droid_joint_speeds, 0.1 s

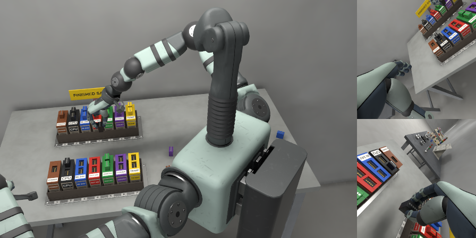R joints 127 18 47 97 28 -6 -44, 558 -32 1025, 0 0 -100, 78 62 0, 11, tips 12 26 105, 20 49 106, 6 51 105, -9 36 47. L joints 156 80 42 106 66 -17 -89, 454 380 1073, 0 0 -100, -87 50 -1, 81, tips 13 27 93, 18 -105 93, 4 -106 95, -11 -106 91. Torso joints 755. Base. Camera -253 590 1873, 45 -62 -64, -81 -59 0

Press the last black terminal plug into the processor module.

[-0.16, -0.76, 0.24, -0.51, 0.06, -0.09, 0.26, 1.00, 0.000, 0.000, 0.000, 0.000, 0.000, 0.000, 0.000, 0.000, 0.000, 0.000, 0.000, 0.000, 0.01, 0.00, 0.01, 0.00, 0.01, -0.01, 0.00, 0.00, 0.000, 0.000, 0.000, 0.000, 0.000, 0.000, 0.000, 0.000, 0.000, 0.000, 0.000, 0.000, -0.004, 0.000, 0.000, 0.00]
